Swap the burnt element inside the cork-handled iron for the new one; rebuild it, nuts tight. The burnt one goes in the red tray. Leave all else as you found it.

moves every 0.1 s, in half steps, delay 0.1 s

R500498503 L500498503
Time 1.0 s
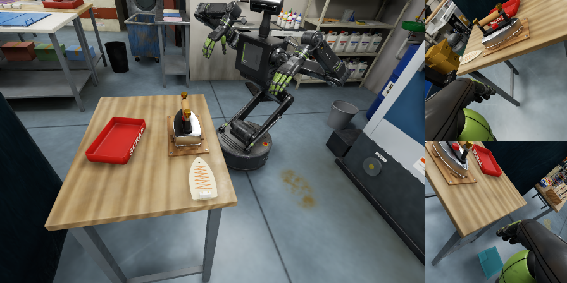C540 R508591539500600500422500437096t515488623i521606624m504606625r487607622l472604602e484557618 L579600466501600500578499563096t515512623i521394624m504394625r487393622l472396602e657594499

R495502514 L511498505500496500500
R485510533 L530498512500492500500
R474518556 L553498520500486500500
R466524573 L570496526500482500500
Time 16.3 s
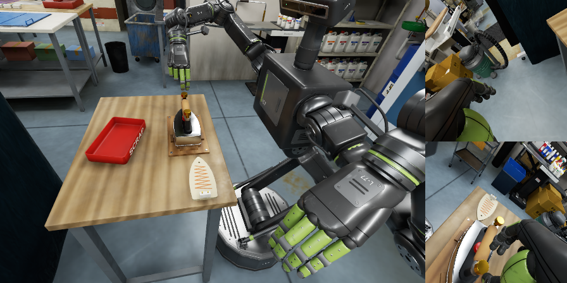C540 R475588436500600500515500401036t515521624i524572625m506572625r490540566l478539560e510539522 L539576289500600500589500546096t515512623i521394624m504394625r487393622l472396602e603589289

R499498501500500500500
hold
R500502503
R499520504
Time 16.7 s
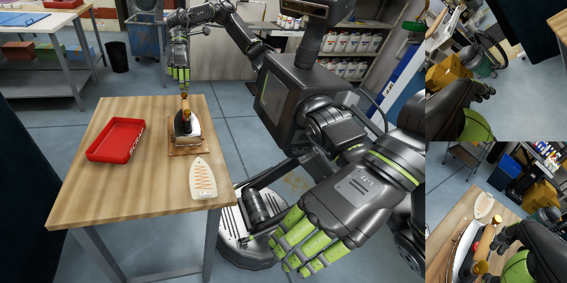C540 R475588436500600500514500401036t515521624i524572625m506572625r490540566l478539560e510539522 L539577289500600500589500546096t515512623i521394624m504394625r487393622l472396602e603589289

R497538506
R499538504
R500530503e489526506
R500524503
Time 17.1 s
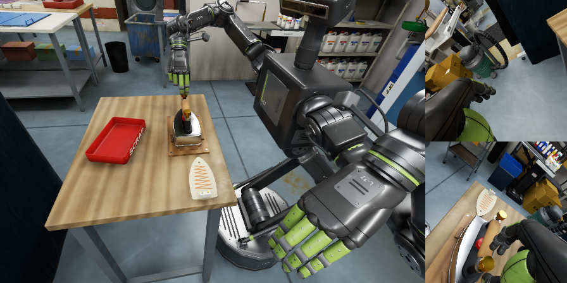C540 R475595436500600500514500401036t515521624i524572625m506572625r490540566l478539560e508543523 L539577289500600500589500546096t515512623i521394624m504394625r487393622l472396602e603589289

R500516503
R500508503
hold
hold
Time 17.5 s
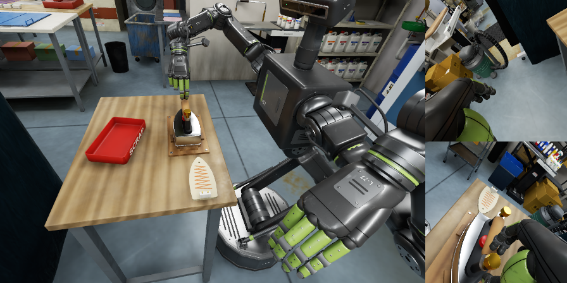C540 R475598436500600500514500401036t515521624i524572625m506572625r490540566l478539560e508545524 L539577289500600500589500546096t515512623i521394624m504394625r487393622l472396602e603589289

hold
Rt500512500i500488500m500489500
hold
R500498500t500503500i500497500m500498500
Rt500506498i499497498m500498498r500500499l501500499
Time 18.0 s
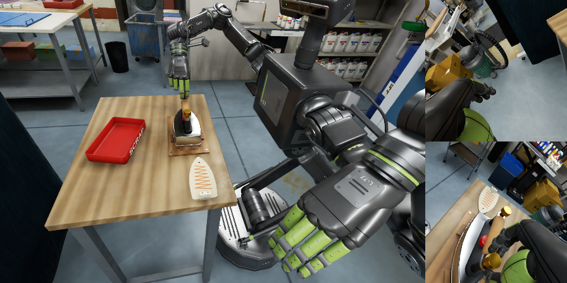C540 R475598436500600500514500401021t515529625i524564626m506565626r490540566l478539560e507545524 L539577289500600500589500546096t515512623i521394624m504394625r487393622l472396602e603589289

Rt501516495i499493497m500494497r500500497l501500497
Rt502523492i498489496m500490496
Rr500500497l501500497
Rt502522492i498488496m499490496r500500497l501501497
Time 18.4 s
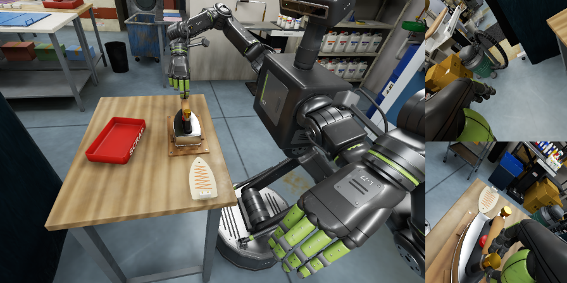C540 R475598436500600500514500401018t515531624i523564625m506564624r490540564l479539557e507545524 L539576289500600500589500546096t515512623i521394624m504394625r487393622l472396602e603589289

Ri499488497r500500497
Rr500500497l500500498
Rr500500497l500500498
Rt501515495i498492497m501494498l500500498
